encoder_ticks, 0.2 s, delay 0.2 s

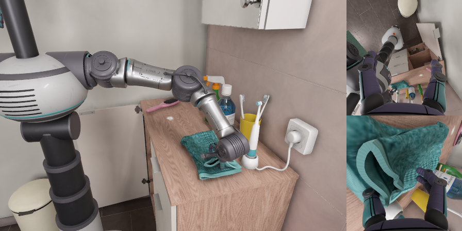R joints 141 98 -103 62 -87 96 9, -52 -515 857, 71 2 -70, 69 19 70, 38, tips 0 -25 96, 8 24 97, -8 24 97. L joints 161 32 56 84 144 109 22, 262 170 1263, 0 0 -100, 94 -34 0, 83, tips 0 50 96, 8 -49 97, -8 -49 97. Torso joints 362. Camera -618 -322 1290, 90 -8 -43, -10 -100 -1
3650,3158,880,2758,1055,3145,2150,38,0,-25,96,8,24,97,-8,24,97,3885,2417,2683,2998,3692,3290,2298,83,0,50,96,8,-49,97,-8,-49,97,362

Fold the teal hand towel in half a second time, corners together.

3647,3154,879,2763,1056,3149,2149,38,0,-25,96,8,25,97,-8,24,97,3885,2417,2683,2998,3692,3290,2298,83,0,50,96,8,-49,97,-8,-49,97,362
